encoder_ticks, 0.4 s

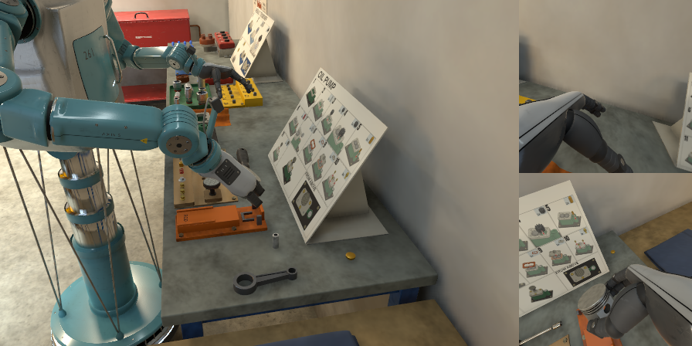R joints 57 66 -66 83 95 -45 59, 526 -352 139, 1 76 -65, 76 -43 -48, 49, tips 15 13 124, 22 77 125, 4 78 125. L joints -8 40 -12 124 5 -41 102, 460 245 132, 52 -63 -57, -77 -64 0, 96, tips 15 12 123, 21 -106 124, 4 -106 125. Torso joints 410. Base. Camera 590 -1082 588, -3 86 -50, 100 3 -1
2693,2802,1294,2993,3124,1530,2723,49,15,13,124,22,77,125,4,78,125,1955,2507,1911,3457,2109,1576,3203,96,15,12,123,21,-106,124,4,-106,125,410,0,0,2048

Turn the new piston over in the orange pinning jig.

2807,2707,1236,2956,2969,1316,2904,34,18,46,116,21,56,120,4,66,122,1955,2507,1912,3457,2109,1577,3203,96,15,12,123,21,-106,124,4,-106,125,410,0,0,2048
